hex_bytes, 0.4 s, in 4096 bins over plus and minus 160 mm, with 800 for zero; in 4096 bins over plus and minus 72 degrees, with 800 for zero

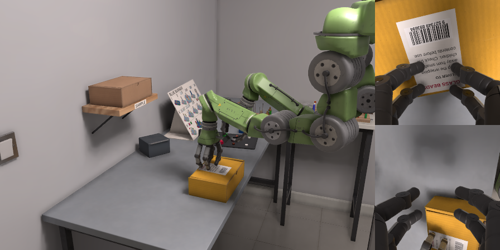R 187 508 1398, -35 93 14, 84 37 -39, 48, tips 18 -32 147, 18 33 146, -18 32 147, -18 -32 147. L 75 574 1245, -2 100 1, -63 -1 -77, 36, tips 18 26 147, 18 -26 146, -18 -26 147, -18 26 147. Base. Camera 1525, -1 31 95, 100 2 0

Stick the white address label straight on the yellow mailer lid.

7FE8067FA8008008009E580080080080080080080080080080080080080A8087CE800800800B7E800800800800800800800800800800800800800800800
